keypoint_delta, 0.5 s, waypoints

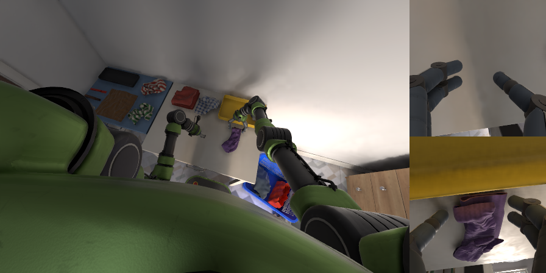R 227 880 434, -5 94 -34, 96 -6 -29, 77, tips 0 -48 145, 12 47 147, -12 47 146. L -46 798 357, 15 97 19, 87 -4 -49, 40, tips 0 29 145, 12 -28 147, -12 -28 147. Base. Camera 1670, 0 92 39, 100 0 0

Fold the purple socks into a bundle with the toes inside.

R500503499504500500496501502t500502500i500498500m500498500 L500500500504500498496500502t500500500i500500500m500500500 B500500500
